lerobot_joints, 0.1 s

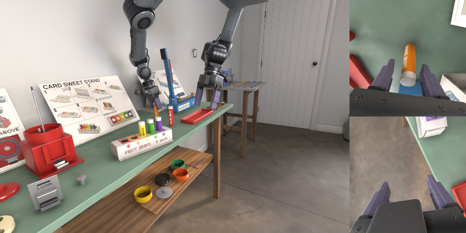R joints 21 10 -97 104 -30 -72 62, 111 136 994, 13 31 -94, 93 -38 0, 78. L joints 57 5 -100 49 -53 -1 19, 463 4 928, -11 -25 -96, 93 -37 -1, 52. Torso joints 701. Base. Camera -160 842 1176, 49 -82 -29, -87 -50 -6
{"right_j1.pos": 20.8, "right_j2.pos": 9.9, "right_j3.pos": -96.8, "right_j4.pos": 103.7, "right_j5.pos": -30.1, "right_j6.pos": -71.6, "right_j7.pos": 62.3, "right_grip.pos": 83, "left_j1.pos": 57.2, "left_j2.pos": 5.1, "left_j3.pos": -100.1, "left_j4.pos": 48.7, "left_j5.pos": -53.5, "left_j6.pos": -1.0, "left_j7.pos": 19.2, "left_grip.pos": 56, "t1.pos": 701.3, "forward.pos": 0.0, "left.pos": 0.0, "turn_left.pos": 0.0}

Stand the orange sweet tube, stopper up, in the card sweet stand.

{"right_j1.pos": 20.8, "right_j2.pos": 9.9, "right_j3.pos": -96.8, "right_j4.pos": 103.7, "right_j5.pos": -30.1, "right_j6.pos": -71.6, "right_j7.pos": 62.3, "right_grip.pos": 83, "left_j1.pos": 57.0, "left_j2.pos": 4.9, "left_j3.pos": -100.2, "left_j4.pos": 48.1, "left_j5.pos": -53.1, "left_j6.pos": -0.9, "left_j7.pos": 19.0, "left_grip.pos": 56, "t1.pos": 701.3, "forward.pos": 0.1, "left.pos": 0.1, "turn_left.pos": 0.0}
